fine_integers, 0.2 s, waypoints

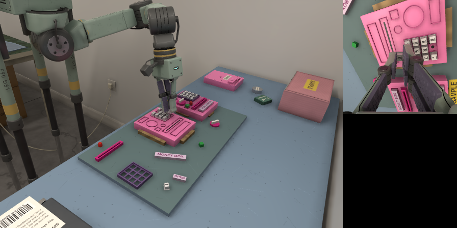R 667 76 85, 22 -4 -97, -94 25 -22, 9. Base. Camera 1010 -476 451, -45 73 -52, 83 55 6
66683,7569,8455,-18190,23630,-2567,920,0,0,0

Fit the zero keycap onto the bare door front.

62256,7736,8240,-20054,21469,-2932,664,2,-4,0
